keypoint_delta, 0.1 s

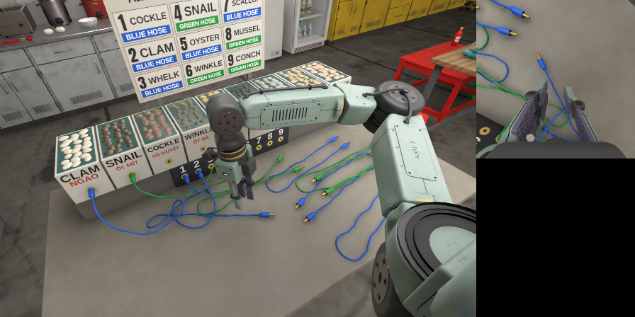R -20 512 420, 9 99 -5, -48 0 -88, 29. Base. Camera 608, -4 67 75, 100 6 0

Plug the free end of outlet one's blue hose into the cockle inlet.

R532513499488500515519500504 B500500500
